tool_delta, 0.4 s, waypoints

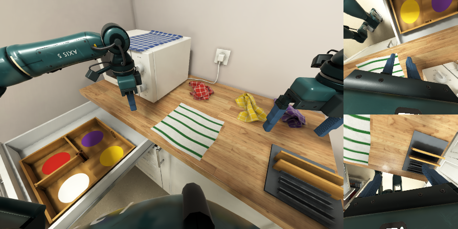R 300 233 208, 1 100 0, 99 -1 -13, 110. L -143 282 369, -1 100 1, -37 -1 93, 30. Base. Head 8 42. Camera 581, 0 67 74, 100 0 0

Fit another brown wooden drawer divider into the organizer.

R500500500501499501500 L500500500500500500500 B501500372 E501500
